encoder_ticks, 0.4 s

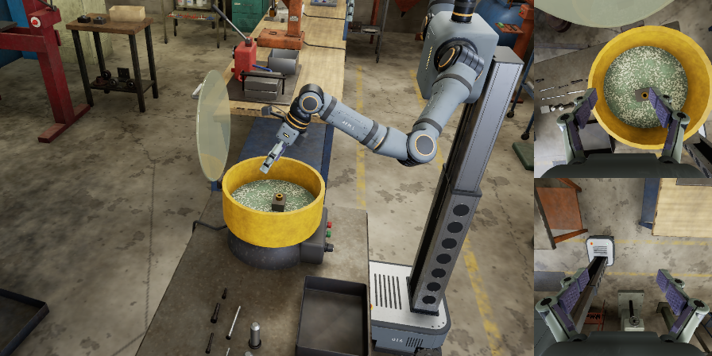R joints 5 146 109 146 -79 11, 402 -337 554, 0 0 -100, 0 -100 0, 106. L joints 27 48 89 45 -91 -14, 588 472 328, 44 5 -90, -19 -97 -14, 85. Torso joints 931. Camera 437 1522 997, 12 -82 -56, -99 -17 3
2101,3714,3291,3708,1154,2169,106,2356,2590,3066,2558,1016,1893,85,931

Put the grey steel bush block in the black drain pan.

2099,3715,3290,3708,1155,2169,106,2299,2497,3061,2492,925,2034,85,931
